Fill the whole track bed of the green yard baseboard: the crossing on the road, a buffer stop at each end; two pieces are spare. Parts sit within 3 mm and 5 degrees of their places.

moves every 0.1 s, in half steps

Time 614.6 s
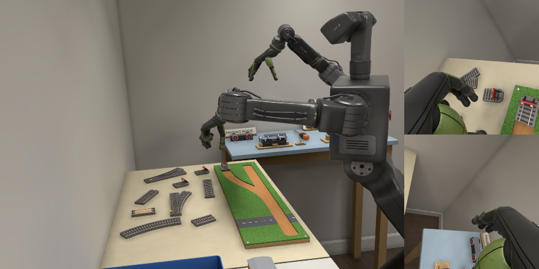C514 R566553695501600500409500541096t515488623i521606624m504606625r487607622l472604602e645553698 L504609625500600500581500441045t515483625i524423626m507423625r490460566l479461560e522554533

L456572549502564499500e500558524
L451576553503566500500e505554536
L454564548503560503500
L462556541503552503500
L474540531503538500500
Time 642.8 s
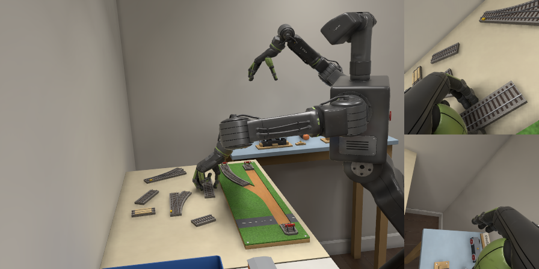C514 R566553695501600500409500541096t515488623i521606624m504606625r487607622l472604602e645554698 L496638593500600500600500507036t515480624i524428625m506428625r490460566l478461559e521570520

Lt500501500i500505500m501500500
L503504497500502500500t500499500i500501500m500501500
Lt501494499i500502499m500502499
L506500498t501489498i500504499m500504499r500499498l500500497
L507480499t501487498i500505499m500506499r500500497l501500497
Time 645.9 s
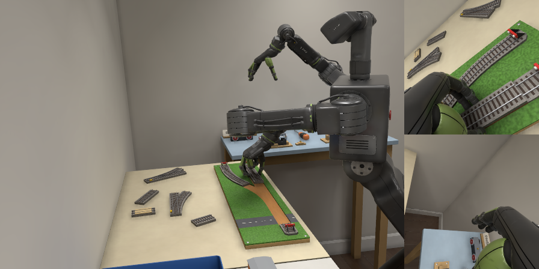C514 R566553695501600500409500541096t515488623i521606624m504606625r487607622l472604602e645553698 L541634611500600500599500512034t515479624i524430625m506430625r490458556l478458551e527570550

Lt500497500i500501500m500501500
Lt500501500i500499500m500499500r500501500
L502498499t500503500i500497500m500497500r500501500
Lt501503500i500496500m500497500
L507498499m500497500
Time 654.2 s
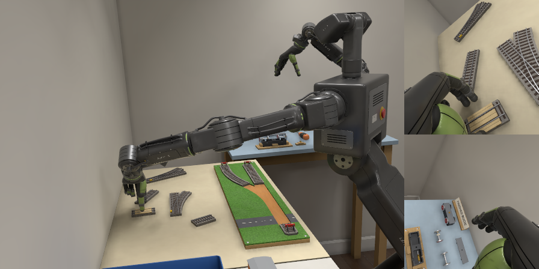C514 R600553722501600500422500563096t515488623i521606624m504606625r487607622l472604602e677553705 L440633550500600500517500401046t515483624i524423626m506423625r490460566l478461560e513570517

L507504496
L512512492500498500500
L509518492
L505520496
L501516502
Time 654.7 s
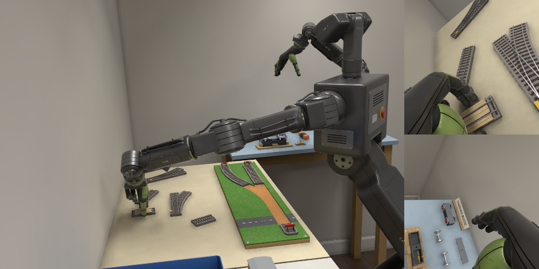C514 R600553722501600500422500563096t515488623i521606624m504606625r487607622l472604602e677553705 L442638549500600501517500402046t515483624i524423626m506423625r490460566l478461560e514572516

L501510502t500495500i500505500m500505500
hold
Li500505500m500505500
Lt500495500i500505500m500505500
L502500499500502500500i500505500m500505500
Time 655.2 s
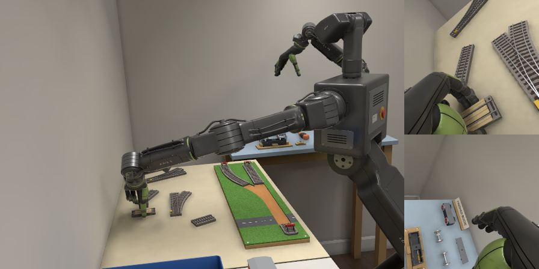C514 R600553722501600500422500562096t515488623i521606624m504606625r487607622l472604602e677553705 L442638549500600500517500402036t515480625i524429626m506429625r490460566l478461560e514572516

Lt501500500i500506500m500505500
L503500500500502500500t500496499i500502499m500501499
Lt500491498i499503499m500502499r500500498l501500498
L503496497t501485497i499504498m500503498r500500497
L506476500l501500497
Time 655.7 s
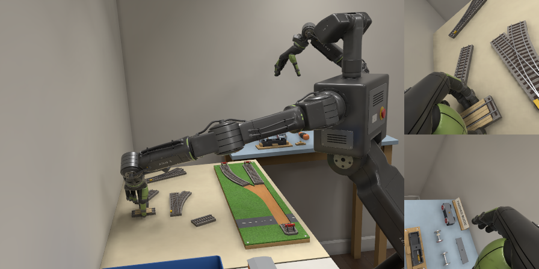C514 R599553722501600500422500563096t515488623i521606624m504606625r487607622l472604602e677553705 L442638549500600500516500401034t515479624i524430625m506430625r490460564l479461558e514572517

L511454504i499506499m500505499r500500497
L526442512500498500500t500489498r500500497l501500497
L547444520500494500500
L567452532500492500500m500506498r500500497l500500498
L586464541500490500500t501489498l500500498
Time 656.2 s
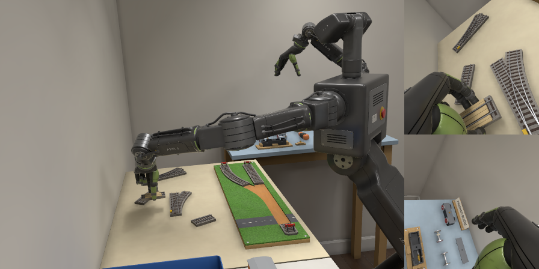C514 R600553722501600500422500563096t515488623i521606624m504606625r487607622l472604602e677553705 L453625554500600500521500402034t515478624i523430626m506430625r490460560l479460554e520565502

L600478551500490500500
L608490554502488499500r500499498l500499498
L608492554502488499500
L610486556502488499500
L611472554502488499500r500499498l500499499
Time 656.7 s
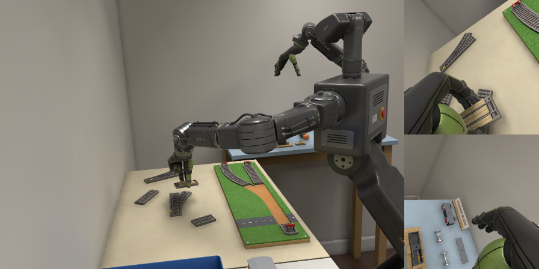C514 R600553722501600500422500563096t515488623i521606624m504606625r487607622l472604602e677553705 L481622568500600500532500405034t515479624i523430626m506430625r490459558l479459552e531564487

L610460553502488499500
L608456551502488499500
L606454551502488499500r499498499l500499499
L602456549500488497500
L592462545499488498500
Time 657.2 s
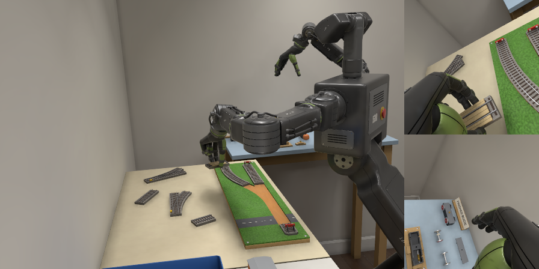C514 R600553722501600500422500563096t515488623i521606624m504606625r487607622l472604602e677553705 L508610582500600500542500409034t515479624i523430626m506430625r490457556l478458551e534563485

L573470535499490498500
L554476525502494499500
R502498499 L534484515502496499500
L519492507
L510496502
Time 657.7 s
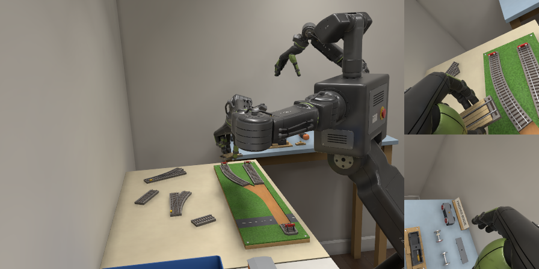C514 R600553722501600500422500562096t515488623i521606624m504606625r487607622l472604602e677553705 L519606588500600500547501412034t515479624i523430626m506430625r490457556l478458551e530562489

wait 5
L500500497
hold
hold
hold
B500500502
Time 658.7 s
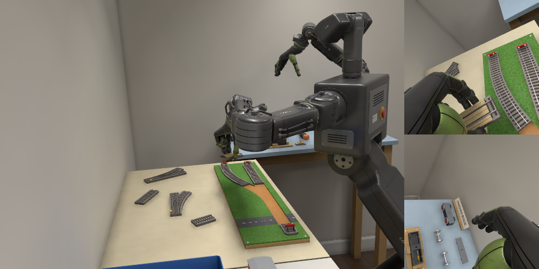C514 R600553722501600500422500563096t515488623i521606624m504606625r487607622l472604602e677553705 L519606588500600500546500411034t515479624i523430626m506430625r490457556l478458551e530562489

B500499508
B501498518
B501497528
B501496537
B501495544
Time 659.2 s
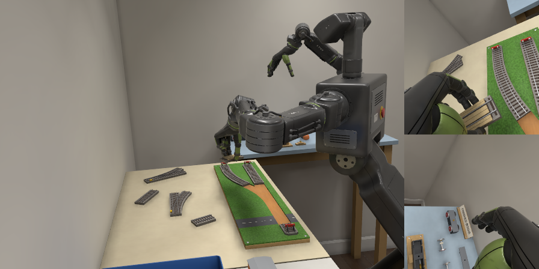C514 R589553721501600500417500556096t515488623i521606624m504606625r487607622l472604602e668553709 L519606580500600500553500415034t515479624i523430626m506430625r490457556l478458551e537562483

B502495552
B502494559
B502493566
B502493571
B503493575
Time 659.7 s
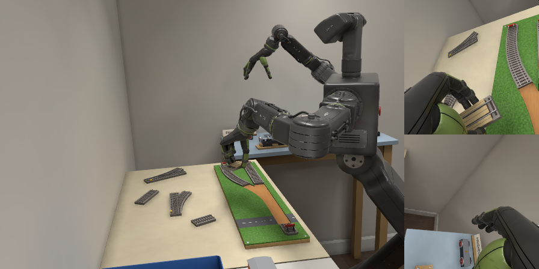C514 R563553712501600500408500538096t515488623i521606624m504606625r487607622l472604602e638553718 L522606561500600500569500428034t515479624i523430626m506430625r490457556l478458551e563562468

B503492578
B503491581
B503492581
B503492581
B503492581
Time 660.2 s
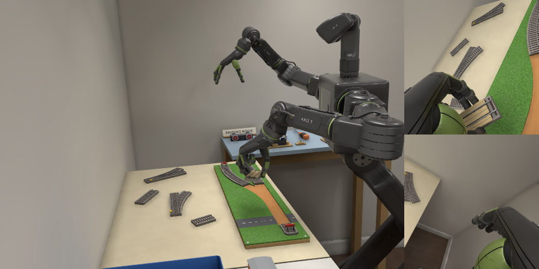C514 R524553688501600500400500506096t515488623i521606624m504606625r487607622l472604602e598553718 L535606532500600500589500454034t515479624i523430626m506430625r490457556l478458551e601562457

B503492578
B503492575
B502493570
B502494564
B502494558
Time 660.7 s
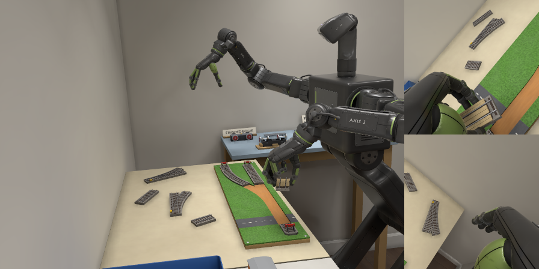C514 R500553659500600501402501479096t515488623i521606624m504606625r487607622l472604602e562553708 L553606512500600500598500480034t515479624i523430626m506430625r490457556l478458551e636562458

B502494551
B501495543
B501497535
B501498527
B501498518
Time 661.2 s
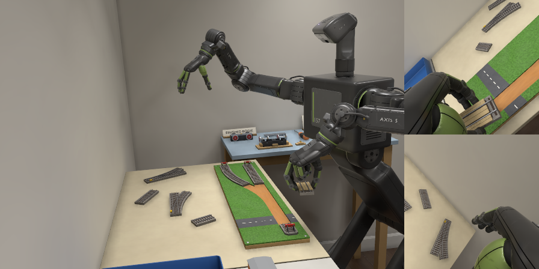C514 R490553641500600501407500464096t515488623i521606624m504606625r487607622l472604602e544553698 L565606503500600500600500496034t515479624i523430626m506430625r490457556l478458551e656562463

hold
hold
hold
hold
hold
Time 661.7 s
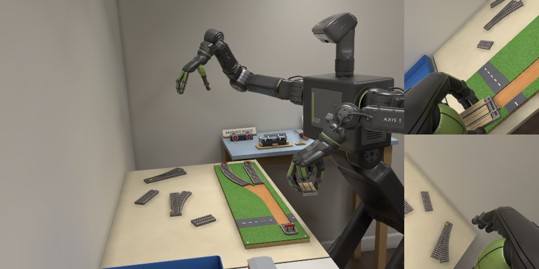C514 R489553639500600501407500463096t515488623i521606624m504606625r487607622l472604602e543553698 L566606502500600500600500497034t515479624i523430626m506430625r490457556l478458551e657562463

hold
L497504505
L491516514500496500500
L472546532500492500500
L457574551500488500500
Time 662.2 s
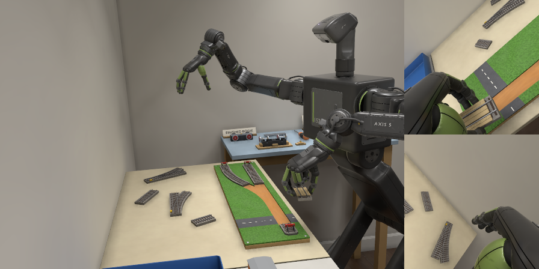C514 R489553639500600501407500463096t515488623i521606624m504606625r487607622l472604602e543553698 L563611506500600500600500500034t515479624i523430626m506430625r490457556l478458551e651563462

L448586562500486500500
L448582559500484500500
L463558543498488501500
L481534524500494503500
L495512510
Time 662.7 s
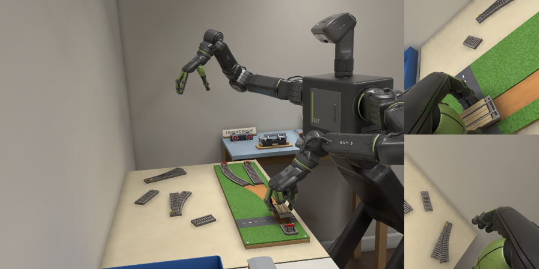C514 R489554639500600501407500463096t515488623i521606624m504606625r487607622l472604602e543553698 L551630519500600500599500511034t515479624i523430626m506430625r490457556l478458551e626571462

hold
hold
hold
hold
hold
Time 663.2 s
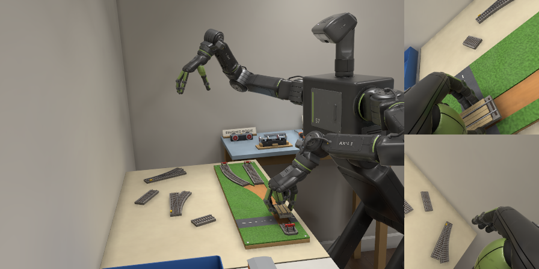C514 R489553639500600501407500463096t515488623i521606624m504606625r487607622l472604602e543553698 L551630519499600500599501510034t515479624i523430626m506430625r490457556l478458551e626571463

L500504494500498500500
L496510490500496500500
L498514491
L500516497
L502512499e497498500
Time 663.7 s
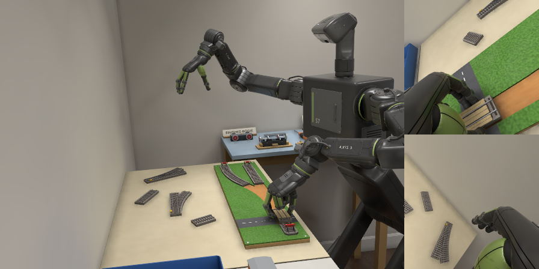C514 R489553639500600501407500463096t515488623i521606624m504606625r487607622l472604602e543553698 L551634517499600500599500512034t515479624i523430626m506430625r490457556l478458551e626573463

L502506496
L503502495
L505500496t500492499i500505499m499504499
L503498497t500497500i500502500m500502500
Lt500501500i500499500m500499500
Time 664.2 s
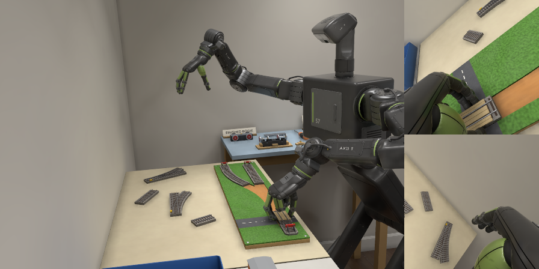C514 R489553639500600501407500463096t515488623i521606624m504606625r487607622l472604602e543553698 L551634516499600500599501512035t515480624i524430626m506430625r490457556l478458551e626572463

Lt500503500i500496500m500497500
Lm500496500
L508498501
L514498501t501500500i500498500r500501502l500500502
L511498501m500499500r500502506l501502505
